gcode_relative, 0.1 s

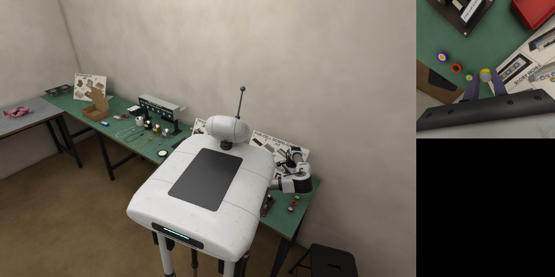R 635 -275 129, -1 2 -100, 72 69 0, 27. Base. Camera -619 -267 1247, 75 33 -57, 41 -91 0

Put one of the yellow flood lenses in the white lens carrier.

G91 G1 X-0.4 Y24.5 Z3.6 A-0.4 B0.0 C3.7 S0.0
